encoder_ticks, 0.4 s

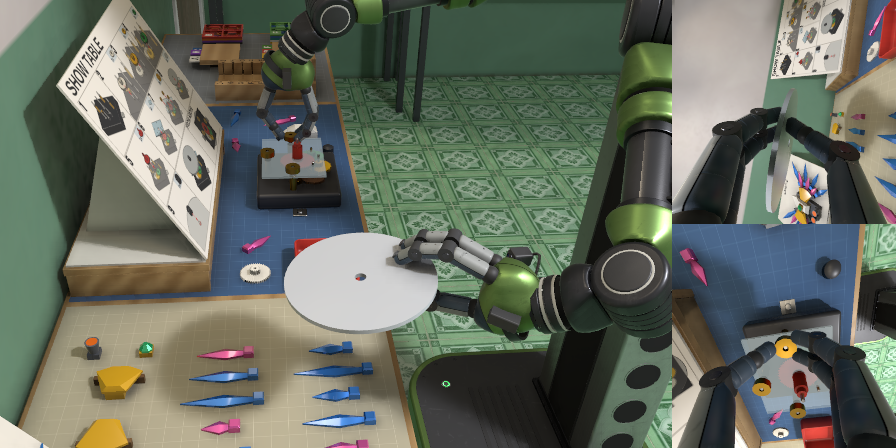R joints -7 -3 85 -11 -43 -163, 499 -186 81, 0 -1 -100, -100 8 0, 16, tips 0 -17 145, 12 16 147, -12 15 147. L joints 66 -13 77 61 -80 -115, 384 336 177, 88 -45 17, 15 -8 -98, 0, tips 0 9 144, 12 -7 146, -12 -7 146. Torso joints 825. Base. Camera 528 927 625, -9 -83 -56, -100 9 2
1971,2012,3015,1923,1559,189,16,0,-17,145,12,16,147,-12,15,147,2804,1897,2924,2745,1135,743,0,0,9,144,12,-7,146,-12,-7,146,825,0,0,2048

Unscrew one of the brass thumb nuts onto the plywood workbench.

1906,2053,2974,1634,1348,754,24,0,-22,145,12,19,146,-12,19,146,2804,1897,2923,2746,1135,742,0,0,-16,131,12,19,129,-12,17,132,825,0,0,2048
